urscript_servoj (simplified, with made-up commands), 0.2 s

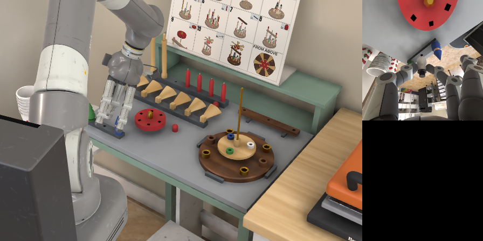R joints -21 51 -19 86 17 77 115, 606 180 102, -26 32 -91, -88 -48 8, 18, tips 0 -24 175, 30 99 175, 0 17 178, -30 99 175. Torso joints 791. Camera -658 -502 1095, 76 28 -59, 35 -94 2
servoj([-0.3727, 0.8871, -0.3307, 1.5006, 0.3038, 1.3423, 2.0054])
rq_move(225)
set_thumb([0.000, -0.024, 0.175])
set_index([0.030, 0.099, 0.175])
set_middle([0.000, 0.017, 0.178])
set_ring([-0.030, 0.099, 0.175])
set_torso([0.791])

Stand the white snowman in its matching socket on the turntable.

servoj([-0.3205, 0.9042, -0.3340, 1.3928, 0.1865, 1.4684, 1.9202])
rq_move(250)
set_thumb([0.000, -0.017, 0.173])
set_index([0.030, 0.098, 0.175])
set_middle([0.000, 0.007, 0.174])
set_ring([-0.030, 0.098, 0.175])
